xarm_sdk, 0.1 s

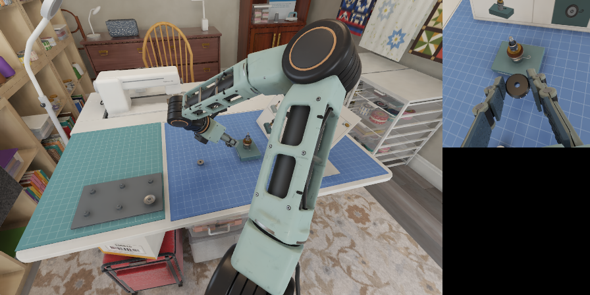R 448 -302 125, 7 -69 -72, -99 -11 0, 37. Base. Camera -13 84 615, 60 -45 -66, -60 -80 0
arm.set_servo_cartesian([447.7, -302.2, 124.6, 179.8, -43.6, -83.7])
arm.set_gripper_position(228)
base.move(0.0, 0.0, 0.0)

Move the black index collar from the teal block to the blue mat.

arm.set_servo_cartesian([444.6, -252.7, 105.1, 179.6, -43.2, -83.6])
arm.set_gripper_position(194)
base.move(0.0, -0.1, 0.0)
